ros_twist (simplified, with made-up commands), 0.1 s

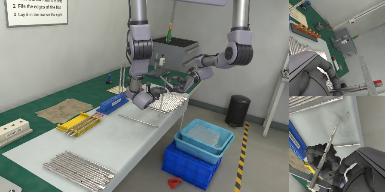R 198 -48 238, 2 99 13, -8 13 -99, 0, tips 16 36 109, 21 54 111, 5 45 62, -12 43 56, -28 40 51. L 252 -60 183, 21 -97 11, -95 -18 25, 0, tips 15 -36 109, 21 -53 109, 5 -45 63, -12 -43 56, -28 -40 51. Base. Camera -940 415 646, 89 -27 -38, -24 -96 11

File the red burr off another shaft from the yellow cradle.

right_twist: {linear: {x: -0.135, y: -0.025, z: 0.013}, angular: {x: -0.14, y: -0.04, z: -0.03}}
right_gripper: {position: 0.000}
right_thumb: {thumb_x: 0.000, thumb_y: 0.000, thumb_z: 0.000}
right_index: {index_x: 0.000, index_y: 0.000, index_z: 0.000}
right_middle: {middle_x: 0.000, middle_y: 0.000, middle_z: 0.000}
right_ring: {ring_x: 0.000, ring_y: 0.000, ring_z: 0.000}
right_little: {little_x: 0.000, little_y: 0.000, little_z: 0.000}
left_twist: {linear: {x: 0.000, y: 0.000, z: 0.000}, angular: {x: 0.00, y: 0.00, z: 0.00}}
left_gripper: {position: 0.000}
left_thumb: {thumb_x: 0.000, thumb_y: 0.000, thumb_z: 0.000}
left_index: {index_x: 0.000, index_y: 0.000, index_z: 0.000}
left_middle: {middle_x: 0.000, middle_y: 0.000, middle_z: 0.000}
left_ring: {ring_x: 0.000, ring_y: 0.000, ring_z: 0.000}
left_little: {little_x: 0.000, little_y: 0.000, little_z: 0.000}
cmd_vel: {linear: {x: 0.000, y: 0.000}, angular: {z: 0.00}}
